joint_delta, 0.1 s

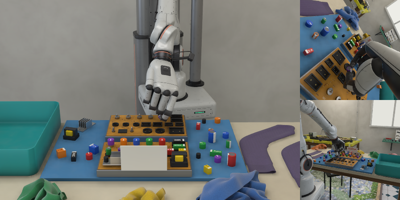R joints 16 -13 134 -11 23 -22, 510 -137 69, 0 -25 -97, 100 -1 0, 2, tips 24 49 155, 26 81 157, 9 63 92, -14 60 82, -31 58 75. Torso joints 363. Base. Camera 1850 -422 684, -91 17 -37, 19 98 -1

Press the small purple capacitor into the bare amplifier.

R557515484685517285498t500504499i501496498m500500500r500500500l501500501 B500500500
